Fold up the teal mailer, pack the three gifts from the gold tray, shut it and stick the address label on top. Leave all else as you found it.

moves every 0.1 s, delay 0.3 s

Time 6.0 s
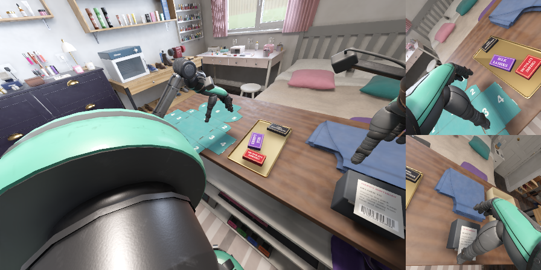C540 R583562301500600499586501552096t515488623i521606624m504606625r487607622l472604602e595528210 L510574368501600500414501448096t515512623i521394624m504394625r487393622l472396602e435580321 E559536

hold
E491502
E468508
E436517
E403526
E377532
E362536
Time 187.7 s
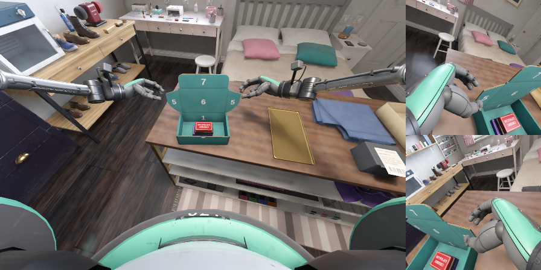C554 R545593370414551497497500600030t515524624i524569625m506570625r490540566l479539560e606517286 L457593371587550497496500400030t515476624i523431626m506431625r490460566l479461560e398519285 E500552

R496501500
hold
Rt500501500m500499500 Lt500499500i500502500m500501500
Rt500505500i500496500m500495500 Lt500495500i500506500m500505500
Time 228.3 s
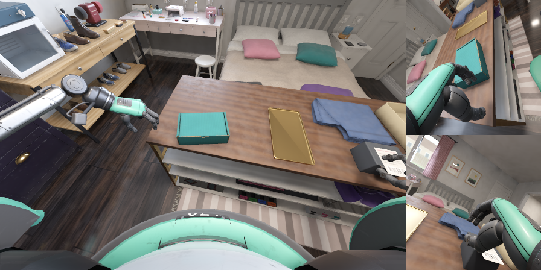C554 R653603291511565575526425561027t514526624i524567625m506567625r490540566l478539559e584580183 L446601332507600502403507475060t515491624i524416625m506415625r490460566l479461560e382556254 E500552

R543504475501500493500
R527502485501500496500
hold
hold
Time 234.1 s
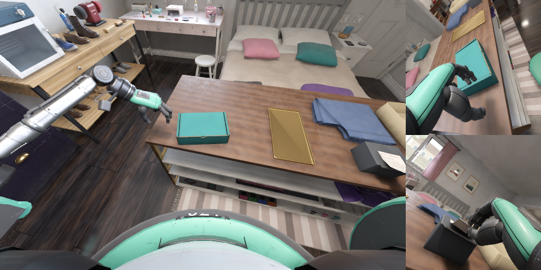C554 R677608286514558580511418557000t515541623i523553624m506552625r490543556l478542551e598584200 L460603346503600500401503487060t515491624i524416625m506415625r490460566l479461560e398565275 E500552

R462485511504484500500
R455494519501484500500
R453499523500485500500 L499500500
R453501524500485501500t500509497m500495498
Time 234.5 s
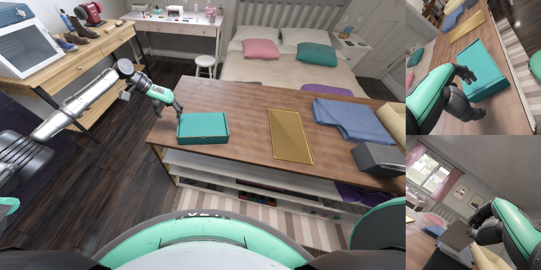C554 R667596284497548588498412548000t515541623i523553625m506552625r489543556l478542551e598582197 L466605352501600500400501493060t515491624i524416625m506415625r490460566l479461560e403565281 E500552

R453501525500485501500
R453501524500485500500e497506505
R453500524500485500500e498506506
R453500524500486500500t500511496i499493497m500494497
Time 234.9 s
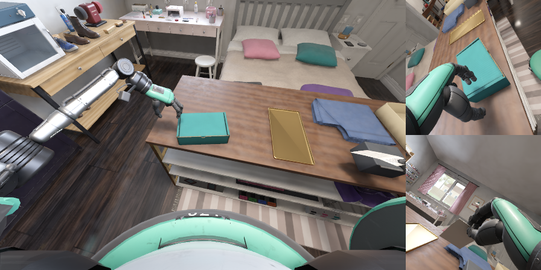C554 R646595294477548585488412546000t515541623i523553625m506552625r489543556l478542551e596583196 L466605352502600500400502492060t515491624i524416625m506415625r490460566l479461560e403565280 E500552

R454500525500486500500
R454500525500485500500
R453500525500485500500
R453500524500486500500
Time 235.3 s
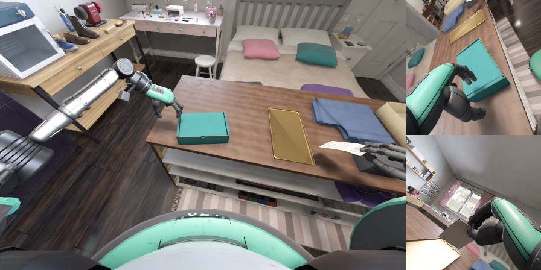C554 R624595304459548578478412543000t515541624i523552624m506552625r489543556l478542551e596585199 L466605352502600500400502492060t515491624i524416625m506415625r490460566l479461560e403565281 E500552

R453501524500486500500
R453500525500486500500e506506522
R453500525500486500500
R453500525500485500500
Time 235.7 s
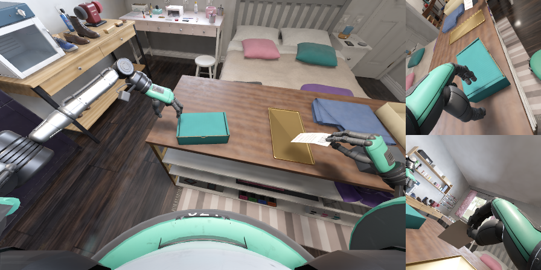C554 R605595313445548569471412538000t515541624i523552624m507552625r489543556l478542551e599585203 L466605352502600500400502492060t515491624i524416625m506415625r490460566l479461560e403565280 E500552

R453500525500485500500
R453500525500486500500
R453500526500487500500e500506538
R453500526500486500500e496507541
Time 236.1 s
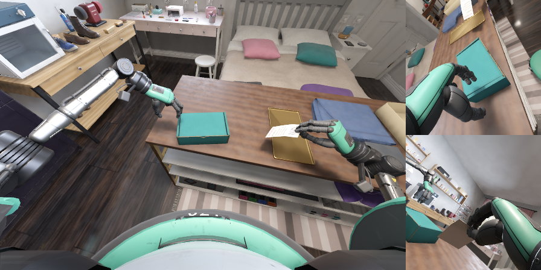C554 R581595324430548553462412529000t515541624i523552624m507552625r489543556l478542551e603588218 L466605352502600500400502492060t515491624i524416625m506415625r490460566l479461560e403565280 E500552

R452500526500486500500e494506544
R452500526500486500500e490505546
R452500526500486500500e485503548
R452500526500486500500e480501549
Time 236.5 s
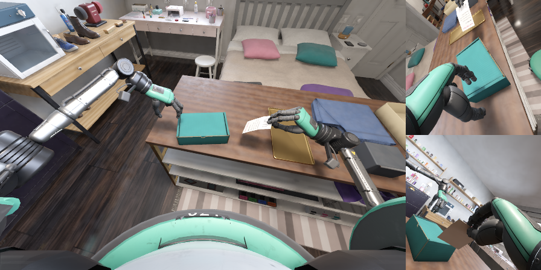C554 R562595333421547539458412521000t515541624i523552624m507552625r489543556l478542551e603590231 L466605352502600500400502492060t515491624i524416625m506415625r490460566l479461560e403565281 E500552

R452500526500487500500
R451500526500487500500
R450500525500486500500
R451502522500487500500
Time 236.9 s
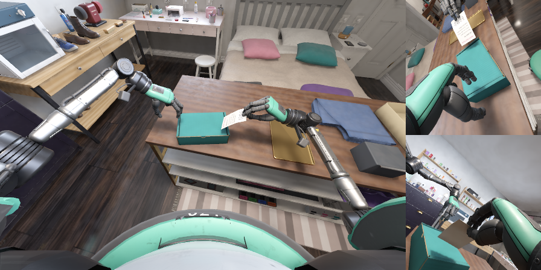C554 R540595343414547520454412511000t515541624i523552624m507552625r489543556l478542551e596591252 L466605352502600500400502492060t515491624i524416625m506415625r490460566l479461560e403565280 E500552

R453506514500492500500
R458509505500498499500
R476506500
R493502499500501500500
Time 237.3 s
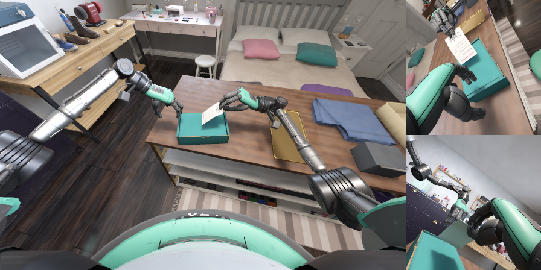C554 R516596353412547501453412501000t515541624i523552624m507552625r489543556l478542551e579586276 L466605352502600500400502492060t515491624i524416625m506415625r490460566l479461560e403565280 E500552

hold
hold
hold
hold
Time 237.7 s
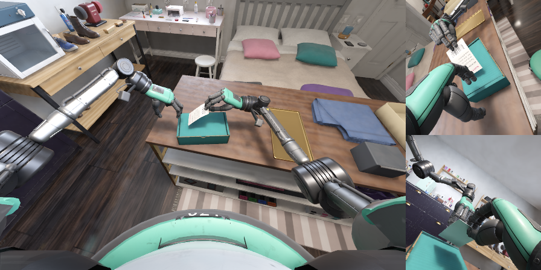C554 R507598354412548500452412500000t515541624i523552624m507552625r489543556l478542551e576587277 L466605352502600500400502492060t515491624i524416625m506415625r490460566l479461560e403565281 E500552

R501499500 L500500500
L500500500
R501499500
hold
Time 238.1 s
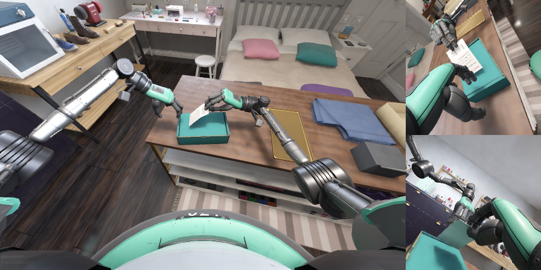C554 R507598354412547500453412501000t515541624i523552624m507552625r489543556l478542551e577587277 L466605352502600500400502492060t515491624i524416625m506415625r490460566l479461560e403565280 E500552

hold
R500510498
R501520497 L503501500
R505521498 L518506501
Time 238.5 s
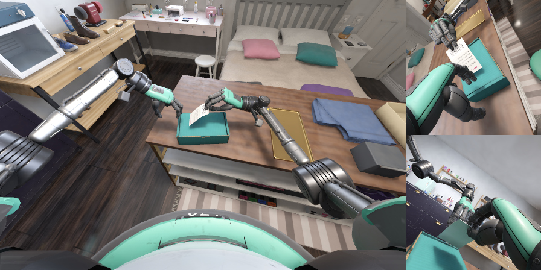C554 R507598354412547500453412501000t515541624i523552624m507552625r489543556l478542551e577587277 L466605352502600500400502492060t515491624i524416625m506415625r490460566l479461560e403565280 E500552

R510517500 L534512502
R512516501 L541515502
R511517501 L540515501
R509518501500501499500 L533515501
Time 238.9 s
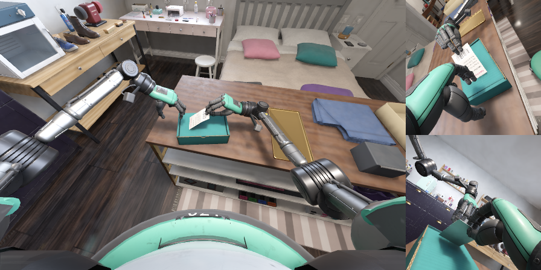C554 R509606353412547500453412501000t515541624i523552624m507552625r489543556l478542551e576588277 L473607353502600500400502492060t515491624i524416625m506415625r490460566l479461560e407567283 E500552

R507517500500502498500 L524515501
R504510500 L515513500
L509512500
L505511500
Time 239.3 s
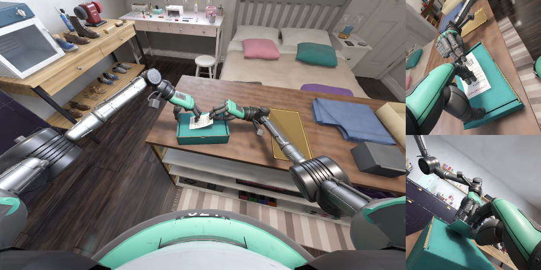C554 R513613353412548502452412501000t515541624i523552624m507552625r489543556l478542551e575587278 L487614353502600500400501492060t515491624i524416625m506415625r490460566l479461560e416570286 E500552

L503510500
L501509500
Li500498500
Rt502511496m499494497 Lm500499501
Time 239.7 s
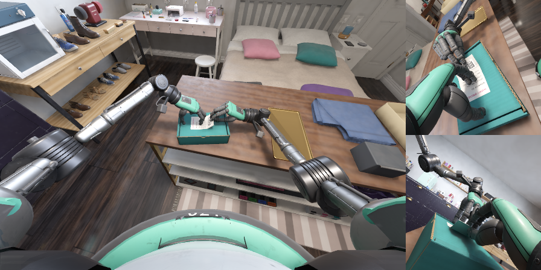C554 R513615353413549502451413502000t515541624i523551624m507552625r489543556l478542551e575587278 L490618353502600500400502492059t515491624i524417625m506416625r490460566l479461560e418572286 E500552

hold
Lt500498500i500497500
hold
Rt501509497i499496499m500495498 Lm499498502
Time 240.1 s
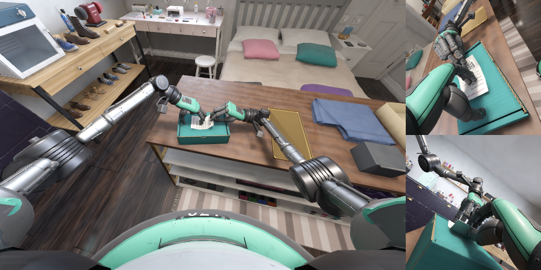C554 R513614353413549502451413501000t515541624i523552624m506552625r489543556l478542551e575587278 L490618354503600501400503492060t515492624i524417625m507417625r490460566l479461560e418572287 E500552

R502500501t500503499i500499499m500498499 L499510500i499496501
R502499501t500499500i500501500m500501500 L499511500t500497501
R503499501t500499500 L499512500
R503499502t501499499i500503500m500503500 Li500497500
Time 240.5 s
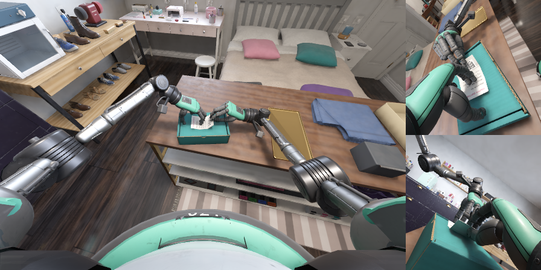C554 R513614353413549502451413501000t515541624i523552624m507552626r489543556l478542551e575587279 L490618354503600501400503492060t515492624i524417625m506416625r490460566l479461560e418572287 E500552

Rt501500499i500503500m500503500 L499512500i500501499m500497501
R503498502t501499499i500504500m500505500 Lt500496500i501502499
R506497502
R509497502
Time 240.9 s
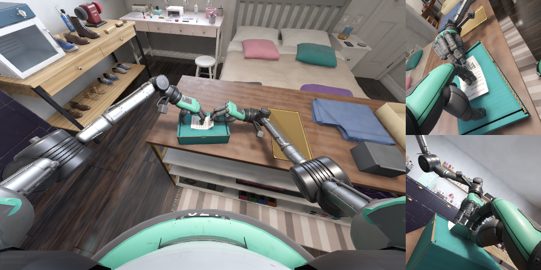C554 R513614353413549502451413501005t514534624i523554624m507554625r489543556l478542551e575587279 L490618354502600501400502492062t515492625i523414626m506417625r490460566l479461560e418572287 E500552

R510496503t501505498 Lt500495500m499496502
R511495503t501507498 Lt500497500
R513494503t501508497
R514493502t501510497 Lm500502501
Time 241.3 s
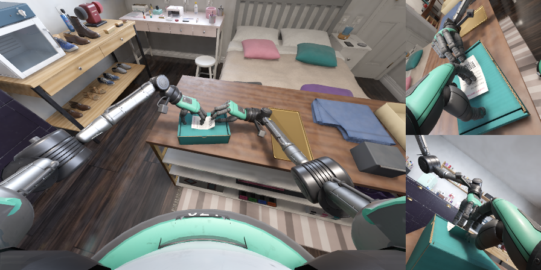C554 R515613353413549502451413501013t514529625i523557624m507558625r489543556l478542551e576587278 L491618354502600501400502492060t515490625i524416625m507415625r490460566l479461560e419572287 E500552

R518490502t501511497e507500497 Lt500503500
R521487502t501513496 Lt500507500m500508500
R516491502t501512496 Lt500511500m499509500
Rt500501500i500501500m500503500r500499502l500499501 Lt500512501m499510500
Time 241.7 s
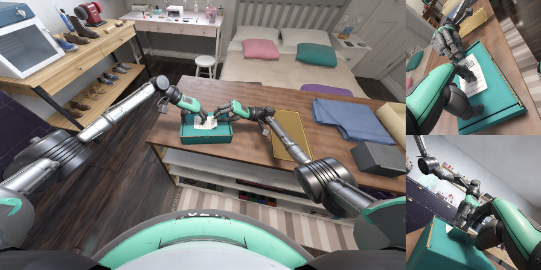C554 R519611353413548502452412501012t515530624i523557624m507558625r489543556l478542551e578587277 L491618354503600501400503493054t515481624i524416625m506408626r490460566l479461560e419572287 E500552

R499501502t499495502i500502501r501497504l501498505 Lt500513501m500510500
Rt499493503i501503501m500502500r500499503l501499504 Lt500513501m500509500
Rr500499506l501498504 Lt500513500m500509500
Rr500499504l501498503 Lt500512500m500509500
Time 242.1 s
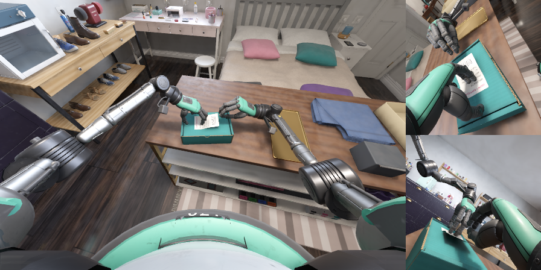C554 R523608354413549502452413501005t516539622i523558624m507560625r490542558l478541552e580586277 L491618354503600501400503493056t515485624i524416625m506413626r490460566l479461560e418572287 E500552

R499501502r500499505l501498503 Lt500510500
R498501503r500499503l500500502 Lt501508500
Rr500500502 Lt501507500
Rl500501501 Lm501503500
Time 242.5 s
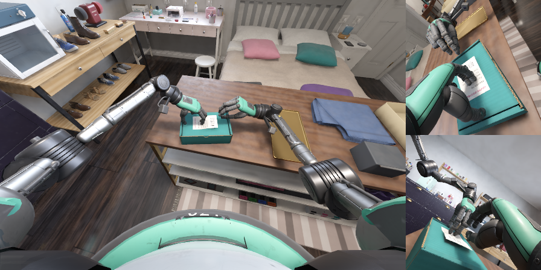C554 R523608354413549502451413501012t515534624i524560625m507561625r490540564l479538557e580586277 L491618354502600501400503492060t515492624i524416625m506418625r490460566l479461560e418572287 E500552

Rr500500501 Lt501506500m501502500
Rl500500501
R507498500 L497509499t500505500m500501500
R525491498 L503503499
R540485495 L511498500
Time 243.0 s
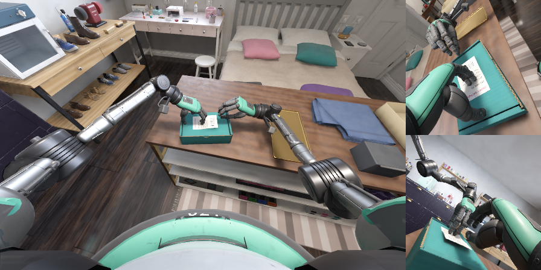C554 R522608354413549502451413501012t515534624i524560625m507561625r490540566l479539559e579586277 L491618354502600501400502492060t515492625i524416625m506418625r490460566l479461560e418572287 E500552

R546483494 L522496500499501500500t501505500m500499501
R546483493500501500500 L529496500t500494500i499503500m500499500r500500499l500499499e516496509
R542483491500504498500 L528500501t500485500i499506500m500503499r500500497l500500498
R536484491499507495500 L521505501t500497500i500500501m500497500r499500500l500499500
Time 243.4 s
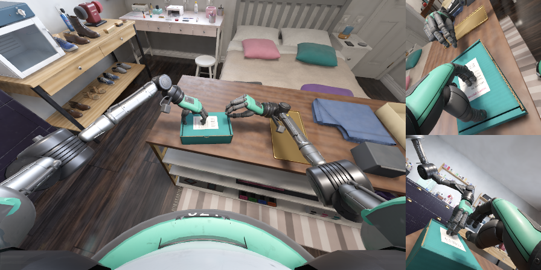C554 R535604352413549502451413502012t515534624i524560625m507561625r490540566l478539559e589584274 L495617353502600500400502492064t515497625i524416625m506420625r490460566l479461560e423572288 E500552

R531485491498511492500 L511509500t500499499r500500501l500500501
R527485490497514491500 L503510500i500496500
R525486489497515490500e527495461 L500511500t500499500m500496501
R526486490498515490500 Lm500495501
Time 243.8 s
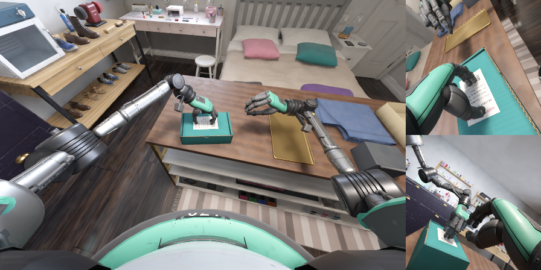C554 R550598349415552507448415505012t515534624i524560625m507561625r490540566l478539559e597583267 L504618354501600499400501493054t515489625i523419625m506420625r490460565l479461558e427571291 E500552

R526487492498515490500 L499510500t500497501i500499500m500494501
R521489494498512492500 Lm500493501
R511494498499506496500 Lm500492501
R503499501499502499500 Lt500496500
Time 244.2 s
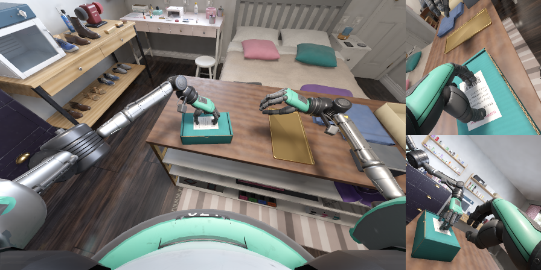C554 R564591345430567524437425523012t515534624i524560625m507561625r490540566l478539559e613579247 L506618355502600500400502493060t515493624i523416625m506420624r490460566l479461560e429571292 E500552

Lm501493502
Lt500496500i500501500
Lt500495500
Lm500494502
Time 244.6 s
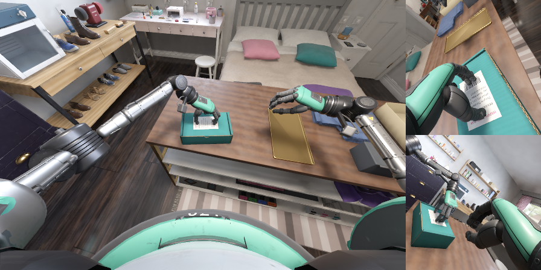C554 R568589343436571529435430529012t515534624i524560625m507561625r490540566l478539559e615576244 L505618355501600500400501493062t515492624i523415625m506416624r490460566l479461560e429571292 E500552

R503501502
hold
Lt499495501
Lm500494502
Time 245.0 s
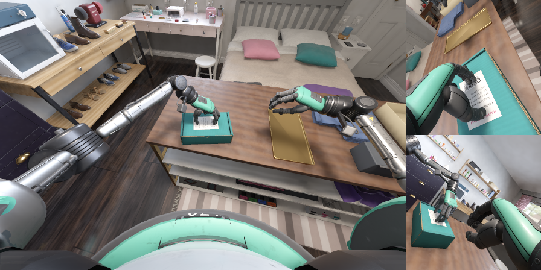C554 R568589343436571529435430530012t515534624i524560625m507561625r490540566l478539559e616576244 L505618355502600501400502493061t515492624i523416625m507416625r490460566l479461560e429571292 E500552

hold
L500510500t499495500
L499499500t500497500i500501500m500499501
L498484500t500493500i500504500m500503500r500500498l500500499
L487474498500498498500t500502499i500499500m500501499r499500500l501500500
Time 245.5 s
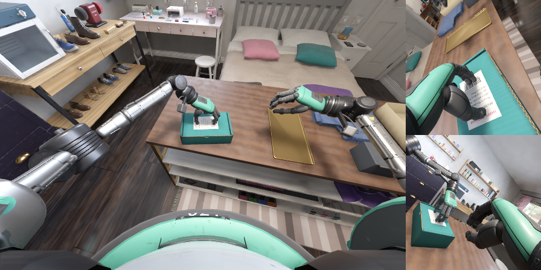C554 R569589343436571529435430530012t515534624i524560625m507561625r490540566l478539559e616576244 L505618355501600501400502493060t515491625i523416625m506416625r490460566l479461560e429571292 E500552

L473472493501495497500i500499500m500501499l501500500
L462477489501493497500r500500501l500500501
L458480489500492497500t500502500
L457483490500492497500
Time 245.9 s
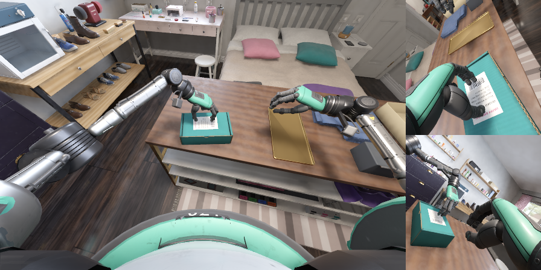C554 R569589343436571529436430530012t515534624i524560625m507561625r490540566l478539559e615576243 L499609352504600501401504489058t515489624i523416625m506416625r490460566l479461559e420570289 E500552

L457484490500492497500
L457484489500492496500e463489473
L457483489500493496500
L456483489500493497500
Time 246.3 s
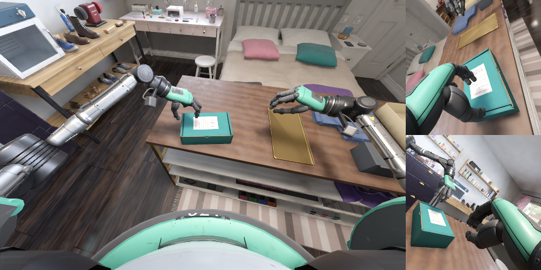C554 R569589343436571529435430530012t515534624i524560625m507561625r490540566l478539559e616576243 L483602348508600503403508479060t515491624i523416625m506416625r490460566l478461560e408569281 E500552

L457484489500492497500
L457484490500492497500
L459484490500493497500
L473489493500495498500
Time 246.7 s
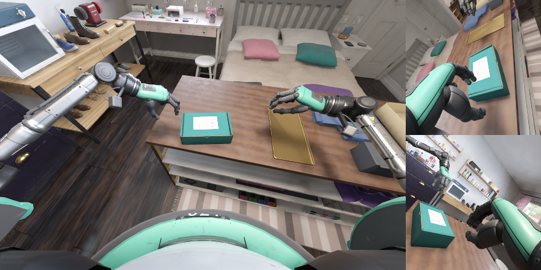C554 R569589343436571529435430530012t515534624i524560625m507561625r490540566l478539559e616576243 L462593343513599505407514466060t515491624i523416625m506416625r490460566l478461560e389562265 E500552

L490496497
L499500501
hold
hold
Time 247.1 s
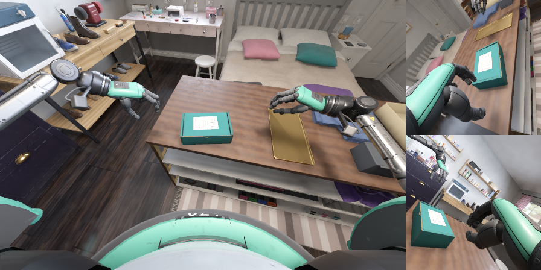C554 R569589343436571529435430530012t515534624i524560625m507561625r490540566l478539559e616576243 L450588340516598507410517459060t515491624i523416625m506416625r490460566l478461560e382556256 E500552

hold
hold
hold
hold
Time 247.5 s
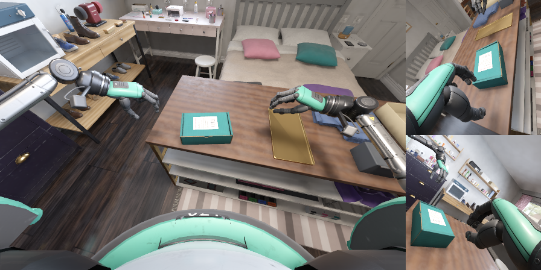C554 R569589343436571529435430530012t515534624i524560625m507561625r490540566l478539559e615576243 L450588340516599507410517460060t515491624i523416625m506416625r490460566l478461560e382556256 E500552

hold
hold
hold
hold
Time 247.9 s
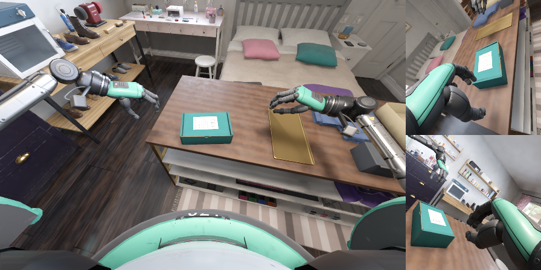C554 R569589343436571529435430530012t515534624i524560625m507561625r490540566l478539559e615576243 L450588340516599507410517460060t515491624i523416625m506416625r490460566l478461560e382556256 E500552

hold
hold
hold
hold
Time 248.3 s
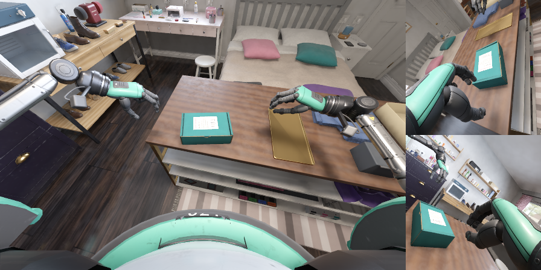C554 R569589343436571529435430530012t515534624i524560625m507561625r490540566l478539559e616576243 L450588340516599507410517460060t515491624i523416625m506416625r490460566l478461560e382556256 E500552

done
